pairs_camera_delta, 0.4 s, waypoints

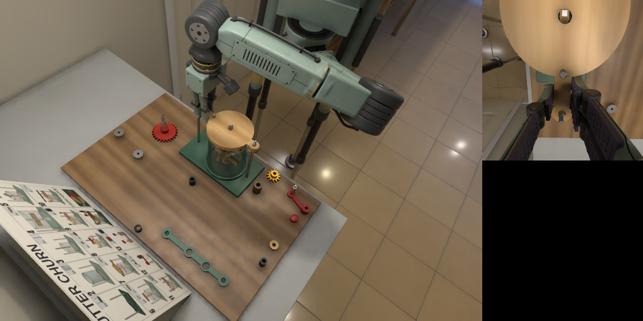R -91 -129 813, -11 55 83, -59 63 -50, 20. Base. Camera 807, 11 -54 -84

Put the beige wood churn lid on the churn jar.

position x=-1 y=+5 z=+8 rotation rx=-0.1 ry=+0.1 rz=+0.0 grip=-9
